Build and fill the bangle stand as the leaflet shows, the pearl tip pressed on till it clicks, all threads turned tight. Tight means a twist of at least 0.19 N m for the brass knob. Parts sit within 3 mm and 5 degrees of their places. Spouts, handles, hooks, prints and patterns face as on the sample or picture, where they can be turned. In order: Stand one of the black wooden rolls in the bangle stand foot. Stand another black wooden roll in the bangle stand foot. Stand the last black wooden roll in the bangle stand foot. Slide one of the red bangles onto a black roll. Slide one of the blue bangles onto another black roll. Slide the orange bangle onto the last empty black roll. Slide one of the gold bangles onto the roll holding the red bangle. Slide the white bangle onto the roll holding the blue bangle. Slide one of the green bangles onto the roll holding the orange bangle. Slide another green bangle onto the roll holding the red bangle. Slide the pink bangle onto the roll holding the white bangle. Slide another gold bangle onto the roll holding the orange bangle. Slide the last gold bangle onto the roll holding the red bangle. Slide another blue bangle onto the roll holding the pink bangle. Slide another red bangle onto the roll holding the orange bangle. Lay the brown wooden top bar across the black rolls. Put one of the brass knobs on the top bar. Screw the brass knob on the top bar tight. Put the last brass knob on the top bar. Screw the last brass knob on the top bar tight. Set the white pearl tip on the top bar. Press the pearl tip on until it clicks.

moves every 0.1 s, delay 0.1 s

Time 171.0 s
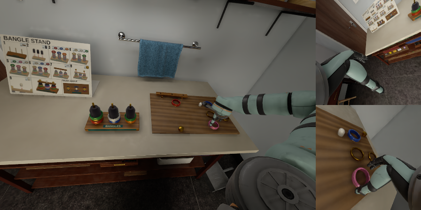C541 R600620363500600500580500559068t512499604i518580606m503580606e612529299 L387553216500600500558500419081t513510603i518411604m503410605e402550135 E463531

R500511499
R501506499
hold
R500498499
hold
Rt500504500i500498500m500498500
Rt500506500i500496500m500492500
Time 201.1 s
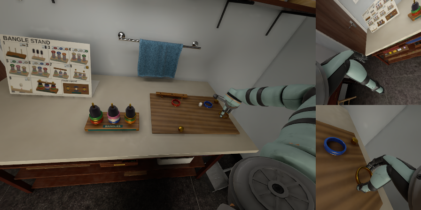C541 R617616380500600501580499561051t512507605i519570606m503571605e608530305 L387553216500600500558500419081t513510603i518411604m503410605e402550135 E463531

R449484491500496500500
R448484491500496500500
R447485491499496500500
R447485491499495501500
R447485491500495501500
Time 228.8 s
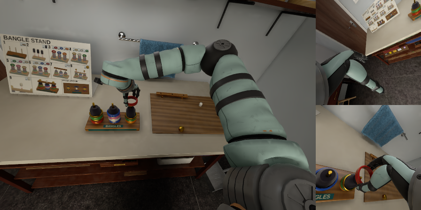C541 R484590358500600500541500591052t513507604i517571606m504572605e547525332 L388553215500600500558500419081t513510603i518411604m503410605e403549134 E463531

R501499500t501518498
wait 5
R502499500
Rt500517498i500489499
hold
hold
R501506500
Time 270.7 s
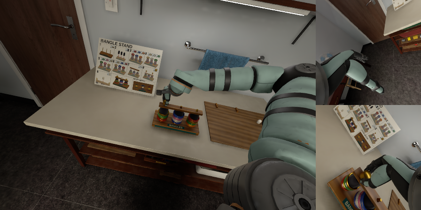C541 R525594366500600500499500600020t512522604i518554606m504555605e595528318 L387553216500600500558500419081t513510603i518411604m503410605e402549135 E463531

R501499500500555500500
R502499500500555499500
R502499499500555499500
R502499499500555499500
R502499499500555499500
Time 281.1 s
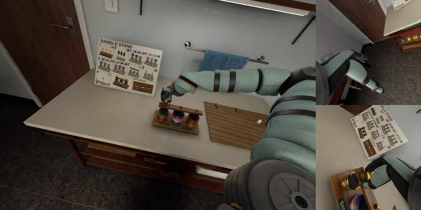C541 R525595366501600500459500591030t513518605i518561606m504561605e598528315 L387553216500600500558500419081t513510603i518411604m503410605e402549135 E463531

hold
hold
R501498500500500500500t500503500i500496500m500497500
Rt500505500i500494500m500495500
R501499499i500493500
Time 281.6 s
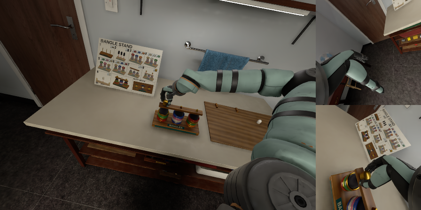C541 R525595366500600500455500590028t513519605i518559606m504560605e600528314 L387553216500600500558500419081t513510603i518411604m503410605e402549134 E463531

Rt499500500m500495500
Rt500503499i500497499m499500500
R501499500499504500500t500509498i500494498m500499499
R501499499499524500500t501516496i500491497m500497498
R501499499500545500500t501516496i500490497
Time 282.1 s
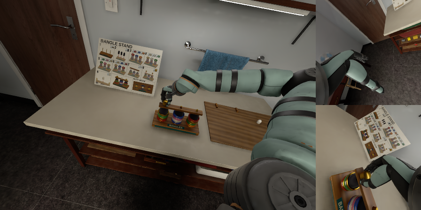C541 R525595366500600499463501593021t513521604i518555605m503556605e599528314 L387553216500600500558500419081t513510603i518411604m503410605e402549135 E463531

R501499500501553500500t502516495i499488496m500496498e465496524
R501499501501555499500t503517495i499487496m500495499
R501498501500556499500
R501498500500556500500
R501499500500556500500
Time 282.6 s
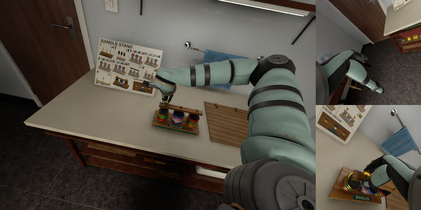C541 R525595366500600500559501581019t512522604i519553605m503554605e582527326 L387553216500600500558500419081t513510603i518411604m503410605e403549135 E463531

R501499499500556499500
R501499499500555499500
R501499499500555500500
R501499499500555500500
R501499499500555500500
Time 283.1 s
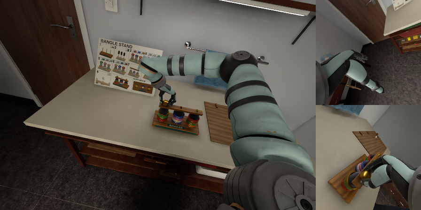C541 R526595366500600500599500488019t512522604i519554605m503554605e564529332 L387553216500600500558500419081t513510603i518411604m503410605e403549134 E463531

R501499499500554500500t505518495
R501499499500554500500
R501499499500554500500
R501499499500554500500
R501499499500555500500
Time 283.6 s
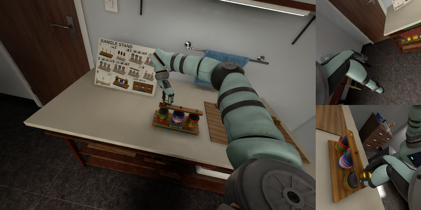C541 R525595366500600500538500408019t514523604i519554606m503555605e561538335 L387553216500600500558500419081t513510603i518411604m503410605e403549134 E463531

R501499499500551500500t503515495i498488496e528528496
R501499499500532500500t503517494i498487495
hold
R500498499t503517495
Rt503511497i499490497m500498499
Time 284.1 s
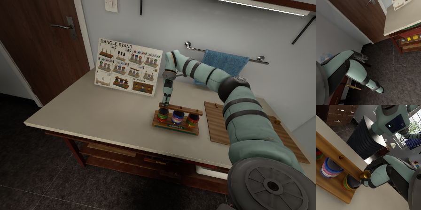C541 R525595366500600499479499402019t514523604i518555605m503555605e572548333 L387553216500600500558500419081t513510603i518411604m503410605e402549134 E463531

Rt502508498i499493498
Rt500503500i500497500m500499500
R501499499t499500500i500501500m500501500
Rt500499500
R501499499500496500500t500499500i500502500m500502500
R501499499501477500500t500498500i500502500m500503500
R500499499501456500500t500496500i500503500m500504500
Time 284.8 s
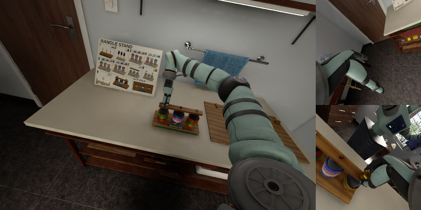C541 R525595366500600500482500402023t514521605i518557606m503556605e571548333 L387553216500600500558500419081t513510603i518411604m503410605e403549134 E463531

R500498499500447500500
R500497499500445500500t500498500i500502500
R501497499500444500500
R501498500500444499500i499501500
R501498500500445499500t499500500
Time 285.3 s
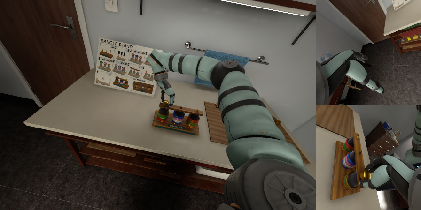C541 R526595366499600500570500429030t513518605i519560606m503560605e560536334 L387553216500600500558500419081t513510603i518411604m503410605e403549134 E463531

R501499500500446500500
R501499500500446501500
R500498500500445501500
R500498499500445500500e528495492
R501499499500446500500
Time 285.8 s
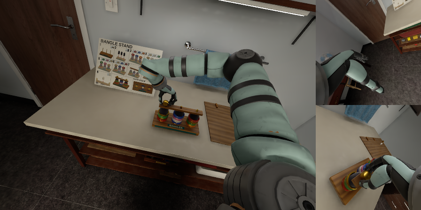C541 R525595366500600500596500527030t513517605i518560606m503560605e567527331 L387553216500600500558500419081t513510603i518411604m503410605e403549134 E463531

R501499499500446500500
R501499499500446501500
R501499499500446501500
R501498499500446501500
R501498499499446501500
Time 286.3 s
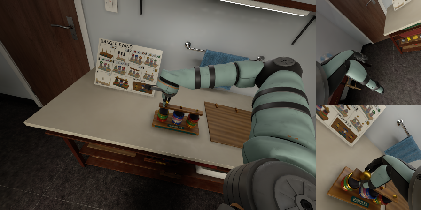C541 R525595366501600500524500597030t513517605i518560606m503560605e588527323 L387553216500600500558500419081t513510603i518411604m503410605e403549134 E463531

R501499500499450501500
R501498501500469501500
hold
R501499500500499501500
hold
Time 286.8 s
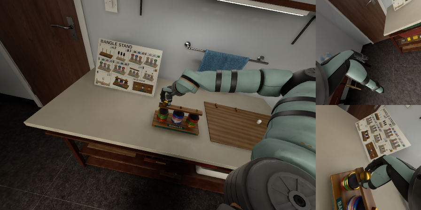C541 R525595366501600500456500590030t513517605i518561606m503560605e599528314 L387553216500600500558500419081t513510603i518411604m503410605e402549135 E463531

hold
Rt500503500i500496500m501497500
Rt500506500i500493500m501495500
hold
Rt500505500m500495500
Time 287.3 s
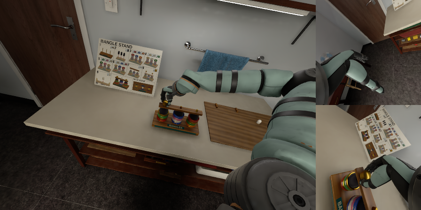C541 R525595366500600500456500590024t513520605i518556606m504557605e599528314 L387553216500600500558500419081t513510603i518411604m503410605e402549134 E463531

Rt500505499i500496499m500500499
R500499499500504500500t501511497i500492497m500499499
R501499499499523500500t501513496i500491497m500498499
R501499500499544500500
R500499501501554500500t502513497i499489497m500496499e464497525
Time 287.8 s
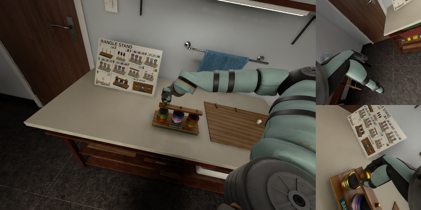C541 R525595366500600499479501598020t512523604i518555605m504556605e598528316 L387553216500600500558500419081t513510603i518411604m503410605e402549135 E463531

R500498500501556500500t502515496i499488497m500496499
R501498500500555499500t503517495i499488496m500495498
R501499500500555499500t504518495i499488496
R501499500500555499500m500496499
R501498499500555499500
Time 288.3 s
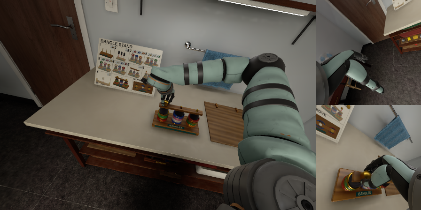C541 R525595366500600500575500567019t511522604i519554605m503554604e578527328 L387553216500600500558500419081t513510603i518411604m503410605e403549134 E463531

R501498499500556500500
R501499499500555500500
R502499499500555500500
R501499499500555500500
R501499499500555500500
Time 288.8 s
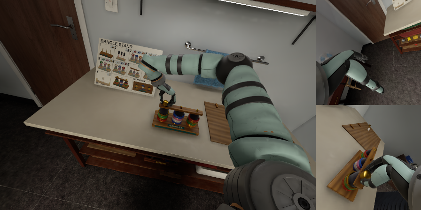C541 R526595366500600500594500467019t512523604i519554605m503554605e562531333 L387553216500600500558500419081t513510603i518411604m503410605e403549134 E463531

R501499499500554500500
R501499499500554500500
R501499499500554500500
R501499499500554500500t504515496
R501499499500551500500t504513497i498489497m501497499e529528495
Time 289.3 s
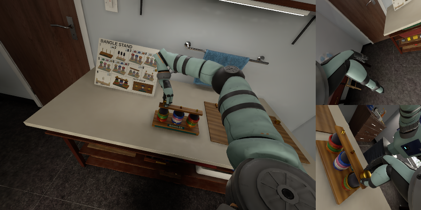C541 R525595366500600500518500402019t512523604i519555605m503555605e563541335 L387553216500600500558500419081t513510603i518411604m503410605e403549134 E463531

R501498499500532500500t504515496
Rt503517495i498487496m500496498
Rt503518494
Rt503514495i499488496
Rt502509498i500492498m501498500
